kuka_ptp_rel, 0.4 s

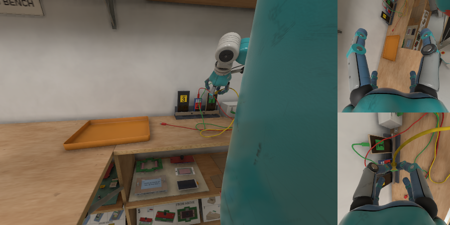R joints -40 67 43 132 38 -98 -72, 227 -663 192, 19 -65 -73, 26 75 -60, 41, tips 0 -13 121, 15 0 123, 0 41 123, -41 0 123. L joints 73 45 -20 122 -77 76 -89, 343 41 443, 7 -83 -55, -100 -2 -9, 126, tips 0 73 123, 73 0 123, 0 -73 123, -73 0 123. Torso joints 467. Base. Head -57 20. Camera 126 -78 281, 51 -79 -34, -84 -54 0

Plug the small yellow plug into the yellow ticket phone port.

R: PTP_REL {A1 2.45, A2 12.35, A3 -6.96, A4 -4.73, A5 0.83, A6 7.83, A7 -18.05}
R: GRIP(25.7)
L: PTP_REL {A1 -0.07, A2 -0.02, A3 -0.05, A4 0.04, A5 -0.06, A6 -0.04, A7 -0.02}
